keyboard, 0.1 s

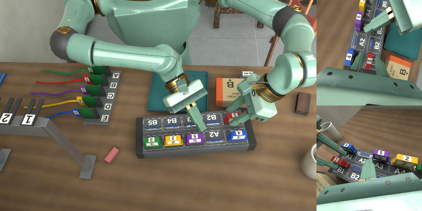R 51 653 346, 43 59 -68, -85 0 -53, 0. L 141 637 367, -52 85 -1, -3 -1 100, 34. Camera 724, -9 83 54, 99 11 0

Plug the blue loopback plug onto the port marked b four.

R> d1 s1 L> r5 s13 j3
